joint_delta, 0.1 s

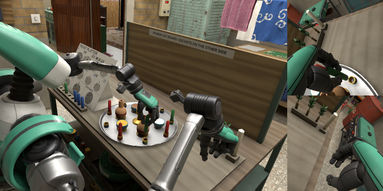R joints 118 97 -71 111 -93 87 -160, 448 -460 207, -1 0 -100, 99 -12 -1, 23, tips 15 28 124, 24 66 125, 6 66 125, -10 40 66, -22 39 59. L joints 114 15 -84 94 84 -65 28, 493 -144 129, 0 0 -100, -57 82 0, 7, tips 15 -36 124, 23 -58 125, 6 -58 125, -10 -43 56, -22 -42 51. Torso joints 154. Base. Camera -29 -672 620, 61 65 -45, 75 -65 7

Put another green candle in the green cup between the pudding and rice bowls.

R500499500500500500500499t500500500i500500500m500500500r500500500l500500500 L475519490526469532508493t501485495i499508497m500507497r500501500l500500500 B500500500
